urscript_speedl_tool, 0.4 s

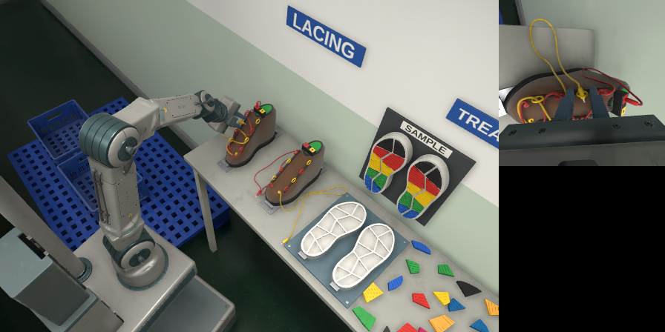R -36 896 884, 51 74 44, 53 -67 53, 25. Camera 1034, 0 79 61, 100 0 0

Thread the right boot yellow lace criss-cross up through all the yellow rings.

speedl(in_tool([-0.025, -0.005, 0.007, 0.00, -0.01, 0.06]), a=5)
rq_move(255)
